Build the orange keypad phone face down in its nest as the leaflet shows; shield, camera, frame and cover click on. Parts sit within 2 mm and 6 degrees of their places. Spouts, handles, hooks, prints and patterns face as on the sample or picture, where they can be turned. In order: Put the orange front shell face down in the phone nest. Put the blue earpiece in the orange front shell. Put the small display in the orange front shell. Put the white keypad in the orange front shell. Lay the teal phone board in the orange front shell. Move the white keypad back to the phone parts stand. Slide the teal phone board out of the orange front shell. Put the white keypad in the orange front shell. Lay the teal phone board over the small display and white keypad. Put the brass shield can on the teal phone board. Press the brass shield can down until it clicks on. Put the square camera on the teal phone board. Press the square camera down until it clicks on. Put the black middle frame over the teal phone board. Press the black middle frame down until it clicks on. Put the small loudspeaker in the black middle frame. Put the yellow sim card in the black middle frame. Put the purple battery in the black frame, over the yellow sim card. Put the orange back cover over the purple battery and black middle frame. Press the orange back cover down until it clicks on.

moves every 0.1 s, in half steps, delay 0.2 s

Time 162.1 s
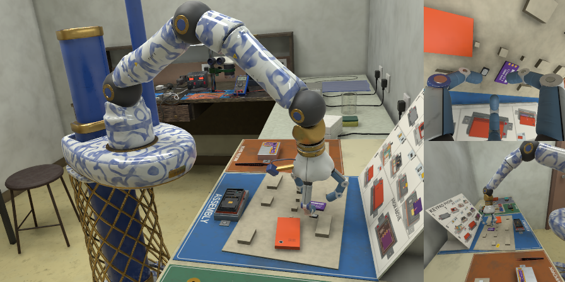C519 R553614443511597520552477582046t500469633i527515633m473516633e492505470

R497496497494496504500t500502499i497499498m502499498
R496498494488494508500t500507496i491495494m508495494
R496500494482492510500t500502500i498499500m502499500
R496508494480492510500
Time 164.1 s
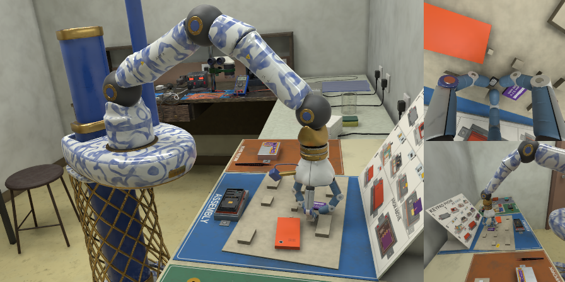C519 R551621440500600501546499589020t500482632i516509632m485509632e498508478

R500500500
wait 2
Rt500503500i498499500m502499500
Rt500505500i496498500m504498500
hold
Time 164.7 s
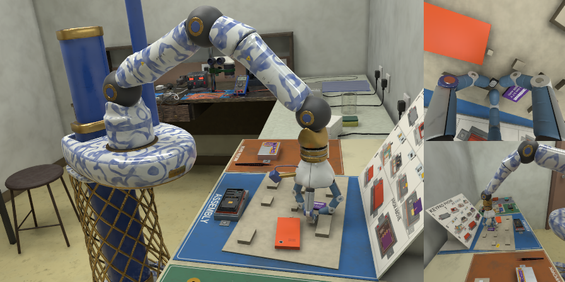C519 R551621441500600501546499589019t500483632i515509632m485509632e498508478

Rt500500499i499499500m501499500
Rt500501498i497498497m503498497
Rt500502498i496497497m504497497
R498500499t500503498
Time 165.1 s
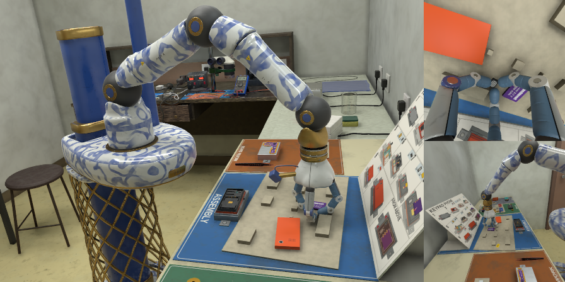C519 R551621441500600501546499589014t500485632i513507632m488507632e498508478

R497490501t500502500i498499499m502499499
R491478505
R473462516500498500500t500502499
R454450527502494501500m502498499
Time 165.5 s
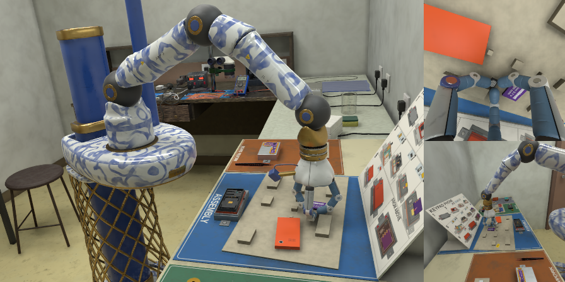C519 R550619441500600501546499589013t500485632i513507632m488507632e497506478

R433454540502490501500
R417466547499488502500t500503498i497498498m503498498e454426534
R410482553499488502500e454434534
R408494557501488503500m503497497e453446527
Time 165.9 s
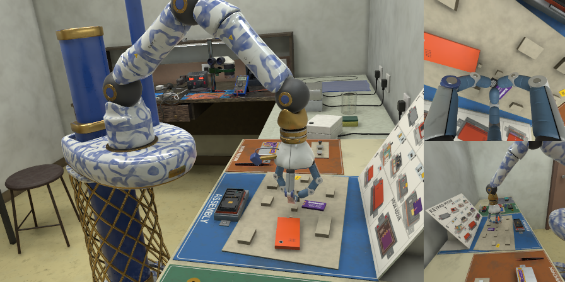C519 R534609450500600500539500592013t500485632i513507632m488507632e488491484

R407502554501488503500e455454521
R407506554502488501500e458460520
R412510552502488501500
R422512545501490503500m503498498
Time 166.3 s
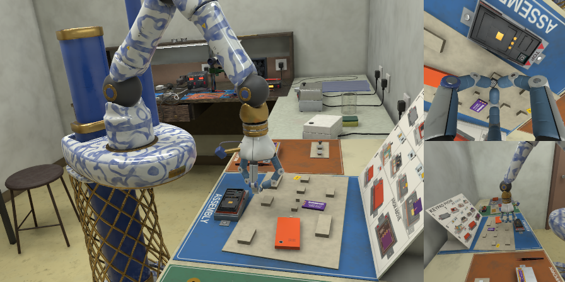C519 R517609461500600500531500595013t500485632i513507632m488507632e478480489

R444510531501494503500t500502499i498498499m502498499
R467506520501496503500
R485502509
Ri498499499
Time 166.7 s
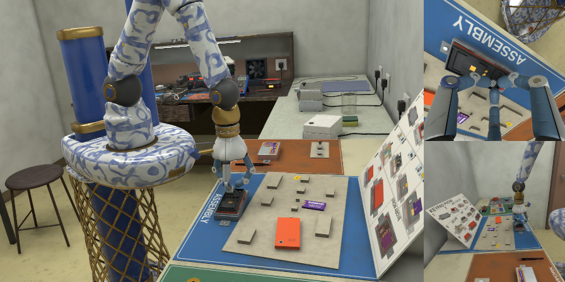C519 R504611469499600501526500597013t500485632i513507632m488507632e473476491

R500500500500500500500
hold
hold
R501504498
R503508499
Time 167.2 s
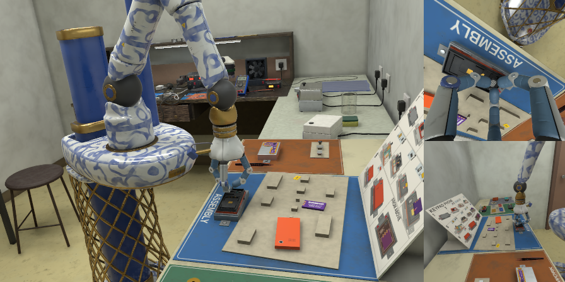C519 R503612469499600501525500597013t500485633i513507632m488507632e473476491

R503508499
R501508498
R501506498
R500504500
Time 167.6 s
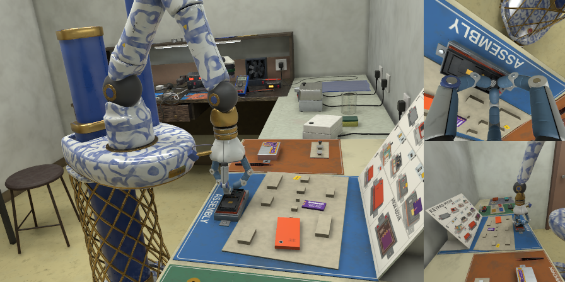C519 R504613469499600501526500597013t500485633i513507632m488507632e474477490

hold
hold
hold
Rt500501499i499499499m501499499
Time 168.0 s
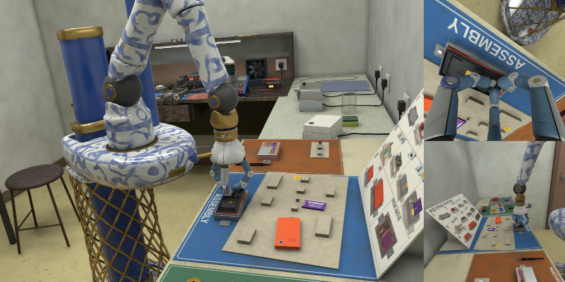C519 R504614469499600501526500597013t500485632i513507632m488507632e475478490

Rt500501500i499500500m501500500
Rt500499500i501501500m499501500
Rt500498500i502501500m498501500
Rt500497500m497501500
Ri502501500
Rm498501500
hold
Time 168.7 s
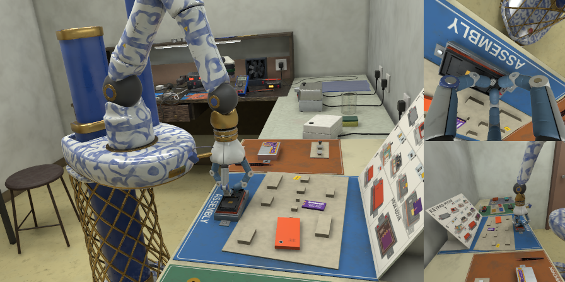C519 R504614469499600501526500597017t500483633i514508632m486508632e475478490

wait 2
R502490501t500494500i505503500m495503500
R505480503t500489501i510506500m491506500
R518470513503500499500t500485502i514508503m487508503
R534468522t500486507i516509510m484509510
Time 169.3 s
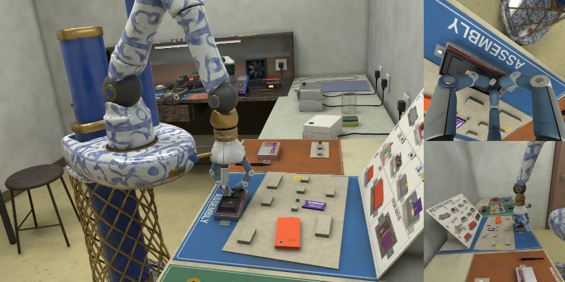C519 R504612469499600501526500597029t500477633i519511632m481511632e474476491

R548480531504498500500t500484513i516509514m486508512
R561492539507496499500t500487511i512507511m489506510
R567498542507498499500i507504505m493504505
R568500543505498498500t500496502m496502503
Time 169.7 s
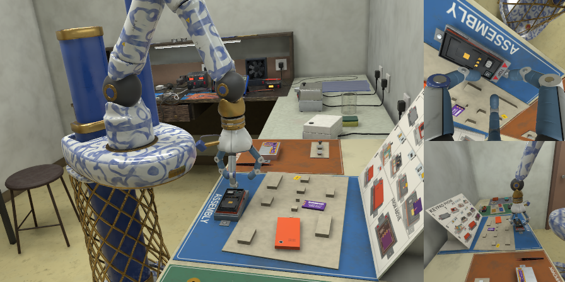C519 R514607475499600504524496597070t500458645i538522645m463521644e475476494

R568500543506498496500m498501501
R567500542508498497500
R567500542505496498500t500499500e534520513
R567504542505496498500e535524516
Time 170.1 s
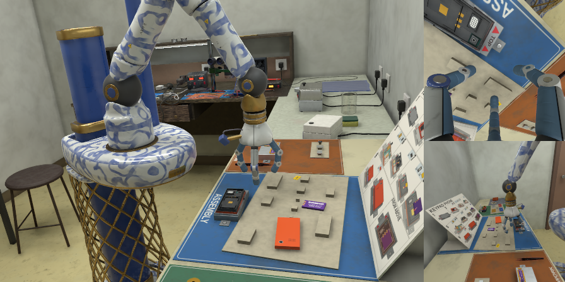C519 R528607484500600508523492597077t500454647i540523646m460523647e481480495

R568508544506498496500e535528510
R567508542506498496500e534528507
R563508540506498496500e534530507
R557510535505498498500
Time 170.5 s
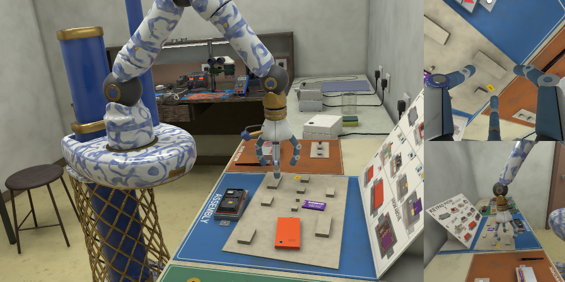C519 R543609493501599512521488597077t500453647i541523646m460523647e489486498

R541506526
R524504515503500499500
R510502507
R502500501501500498500
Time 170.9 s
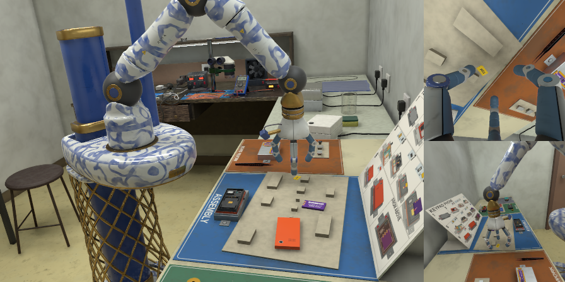C519 R553610500501599515519485597077t500453647i541523646m460523647e495491500

hold
hold
R502504501
R502510501
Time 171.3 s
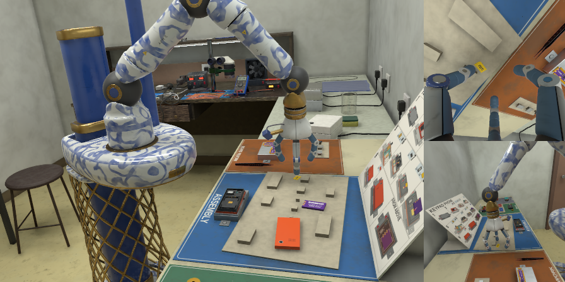C519 R554611500502599516519484597077t500453647i541523646m460523647e495491500

R500514500
R500514500
R500514500
R500512500
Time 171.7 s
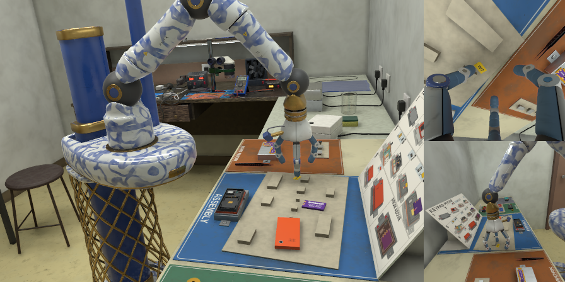C519 R554613501502599516519484597077t500453647i541523646m460523647e496493499

R501508498
R500504500
R501502503
R501500507
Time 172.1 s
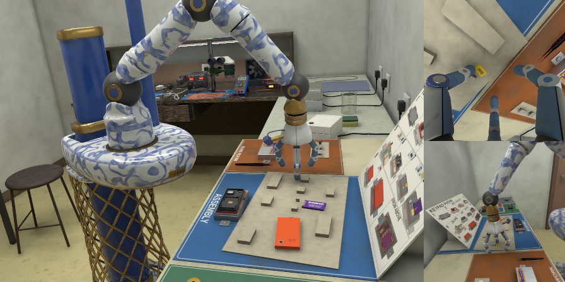C519 R554615500502599516519484597077t500453647i541523646m460523647e497494499

R501500512
R502500519
R503500521
R504500520
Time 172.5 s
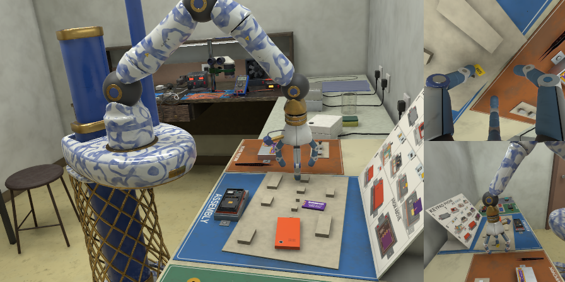C519 R555615502502599516520484597078t500453647i541523646m460523647e497494500

R502500514
R502500510
R501496503t500500499
R499490497
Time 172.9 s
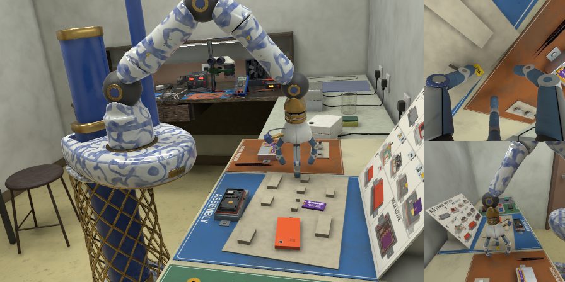C519 R555615506502599515519484597078t500453647i541523646m460523647e498494502

R499480497
R498476499
R500480500
R500486500t500500501
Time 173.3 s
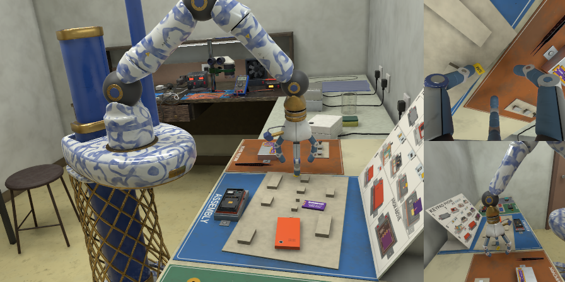C519 R555612506502599516519484597078t500453646i541523646m460523647e496492502

R500492500
hold
hold
R499496497t500503500i498499500m502499500
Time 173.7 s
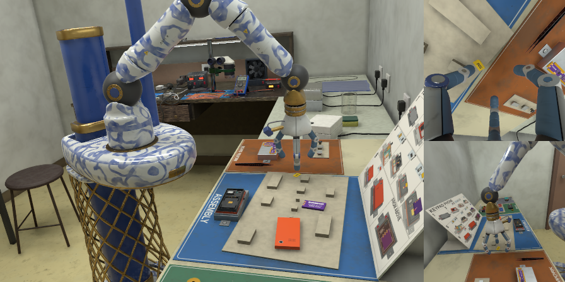C519 R555610506502599516519484597078t500453647i541523646m460523647e495491502

R500494496t500508494i493496494m507496493
R501494494497500501500t500512490i490494489m510494489
R500498491495502502500t500512487i489494487m511494487
R498500490493502501500t500512491i490494492m510494492
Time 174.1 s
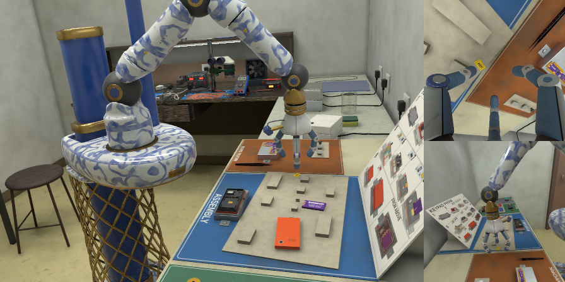C519 R555609505502599514520486597058t500463640i532518639m468518639e495491502

R499500488493502501500i490494496m510494496
R499500488493502501500i491495499m509495499
R498500490493502501500i495497499m505497499
R499500488493502501500t500502499i495497499m505497499
